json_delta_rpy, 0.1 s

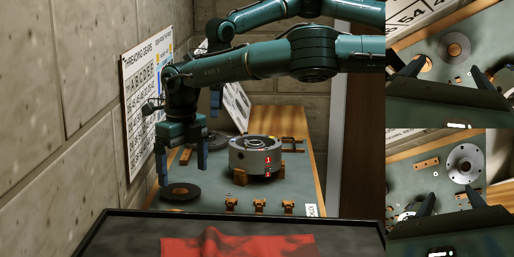R 574 -162 136, 6 0 -100, -1 -100 0, 72. L 609 153 78, -1 0 -100, -57 -82 1, 108. Base. Camera 406 1196 505, 16 -94 -30, -99 -16 -3

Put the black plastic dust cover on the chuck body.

{"right": {"position": {"x": 10.2, "y": -15.6, "z": -3.8}, "rotation": {"roll": -0.3, "pitch": 0.9, "yaw": -0.9}}, "left": {"position": {"x": 4.2, "y": -6.3, "z": -3.9}, "rotation": {"roll": 0.0, "pitch": -0.2, "yaw": -2.6}}}
